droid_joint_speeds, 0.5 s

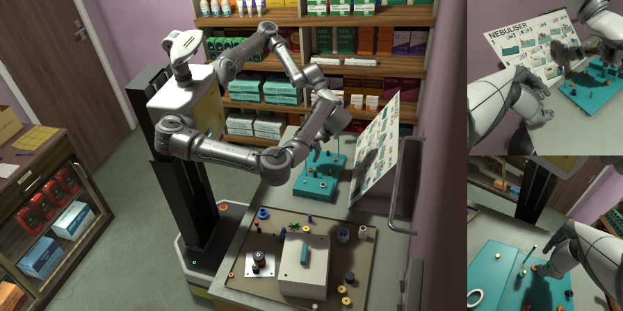R joints 79 18 -67 85 116 -96 -80, 499 70 95, -3 -12 -99, -97 25 0, 15, tips 15 29 134, 17 73 136, 7 46 77, -11 43 71. L joints 26 89 -47 132 58 -26 51, 529 301 108, -1 -38 -93, -94 31 -11, 32, tips 15 -27 134, 25 -74 136, 7 -75 135, -11 -43 71. Torso joints 665. Base. Camera 832 -1061 1168, -39 65 -65, 91 37 -18

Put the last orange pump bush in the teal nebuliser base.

[-0.04, 0.56, 0.16, 0.61, 0.20, 0.17, 0.43, 0.86, 0.000, 0.000, 0.000, 0.000, 0.000, 0.000, 0.001, 0.002, 0.003, 0.000, 0.000, 0.000, 0.00, 0.00, 0.00, 0.00, 0.00, 0.00, 0.00, 0.70, 0.000, 0.000, 0.000, 0.000, 0.000, 0.000, 0.000, 0.000, 0.000, 0.000, 0.000, 0.000, 0.000, 0.000, 0.000, 0.000]
